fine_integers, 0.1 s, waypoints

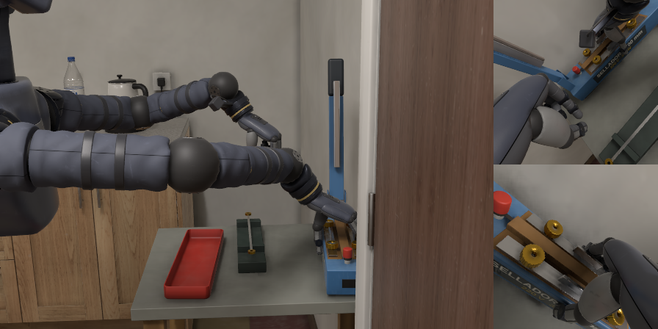R 719 -12 40, 5 -1 -100, 99 -15 5, 83, tips 20 8 125, 20 111 122, 4 101 125, -13 100 121, -28 100 104. L 593 196 170, -1 0 -100, -90 44 1, 0, tips 15 -37 124, 16 -57 126, 6 -44 74, -10 -40 66, -22 -39 60. Base. Camera 375 -1163 525, 12 96 -24, 99 -13 -2
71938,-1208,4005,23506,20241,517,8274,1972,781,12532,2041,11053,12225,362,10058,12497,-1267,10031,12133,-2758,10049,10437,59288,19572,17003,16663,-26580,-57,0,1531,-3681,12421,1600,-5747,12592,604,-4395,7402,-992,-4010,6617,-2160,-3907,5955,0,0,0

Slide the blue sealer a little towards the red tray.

70702,-623,3888,23388,20417,500,6772,1684,2994,12306,2034,8731,12857,407,8520,12515,-1237,9593,12223,-2758,9801,10586,58913,19610,17236,16660,-26589,58,0,1529,-3692,12420,1606,-5732,12620,604,-4391,7407,-1002,-4044,6634,-2131,-3861,6007,-39,0,7
